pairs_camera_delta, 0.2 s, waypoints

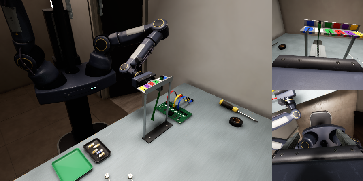R -200 -309 716, 1 84 54, -86 28 -43, 110. L 103 -11 780, 67 39 -63, -74 36 -56, 2. Camera 617, -1 -84 -53

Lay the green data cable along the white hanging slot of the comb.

R: position x=+0 y=+0 z=+0 rotation rx=+0.0 ry=+0.0 rz=-0.1 | L: position x=+1 y=+2 z=+0 rotation rx=+0.1 ry=-0.1 rz=+0.0 grip=+4
